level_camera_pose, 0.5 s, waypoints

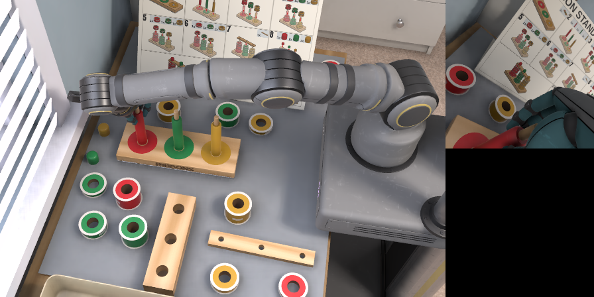R -165 954 733, -1 100 0, 50 0 87, 14, tips 12 25 104, 20 52 105, 5 52 105. Base. Camera 1848, 1 83 56, 100 -2 0
R459739433499600500550500587014t500500500i500500500m500500500 B500500500

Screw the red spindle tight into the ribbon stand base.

R459738433500600499548501587018t500499500i500502500m500502500
